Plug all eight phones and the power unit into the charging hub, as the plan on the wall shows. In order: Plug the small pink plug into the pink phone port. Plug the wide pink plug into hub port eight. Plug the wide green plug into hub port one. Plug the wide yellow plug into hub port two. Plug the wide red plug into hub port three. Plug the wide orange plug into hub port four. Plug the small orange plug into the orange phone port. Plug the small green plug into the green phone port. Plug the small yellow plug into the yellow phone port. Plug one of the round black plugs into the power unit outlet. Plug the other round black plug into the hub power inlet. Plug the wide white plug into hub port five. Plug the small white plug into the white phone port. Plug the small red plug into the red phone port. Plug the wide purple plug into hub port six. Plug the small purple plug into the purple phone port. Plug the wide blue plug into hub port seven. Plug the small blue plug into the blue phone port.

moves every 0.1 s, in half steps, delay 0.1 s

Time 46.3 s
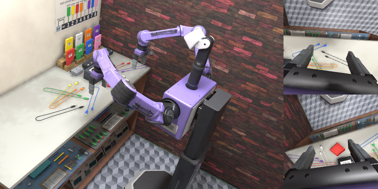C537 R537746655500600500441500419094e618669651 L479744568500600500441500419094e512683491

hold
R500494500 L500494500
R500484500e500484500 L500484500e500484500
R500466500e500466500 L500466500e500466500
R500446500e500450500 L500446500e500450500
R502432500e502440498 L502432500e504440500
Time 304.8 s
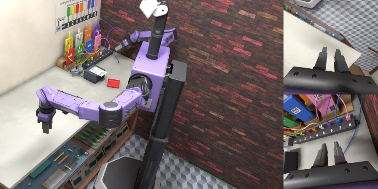C537 R496780762436576507545531584021e585701705 L429759493500600500483500402024e501686455

R526500479449538425500
R525512488457552426500
R522524496465562427500
R518546504475572430500
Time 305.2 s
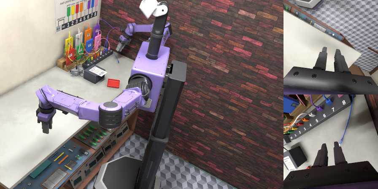C537 R500779758468594490569531565021e574697709 L429759493500600500483500402024e501686455

R515566513482576435500
R511578515491564451500
R509580515497546466500
R507560509500526482500
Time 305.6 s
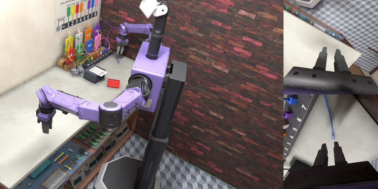C537 R502788759497599484595508531021e560703713 L428759493500600500483500402024e501686454

R505534506
hold
hold
hold
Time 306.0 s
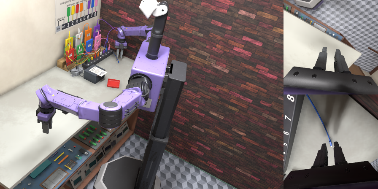C537 R503795760503599484598500520021e555707713 L428759493500600500483500402024e501686455

hold
R497516490510494501504
R496530480518488504500
R496540478518488504500
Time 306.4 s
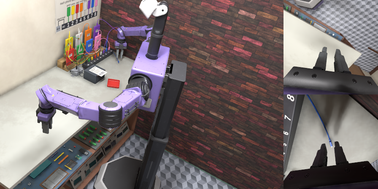C537 R503796760503599486598500521025e555707713 L428759493500600500483500402024e501686455

R497540484
R495536492
R494530497
R490520499
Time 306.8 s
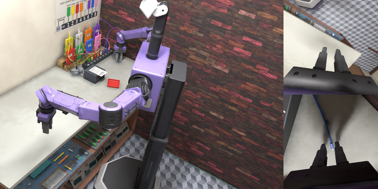C537 R502802757502600493597500526025e557706713 L429759493500600500483500402024e501686455

R486510497
R481504494
R479500494498500500500
R490498501490500497500
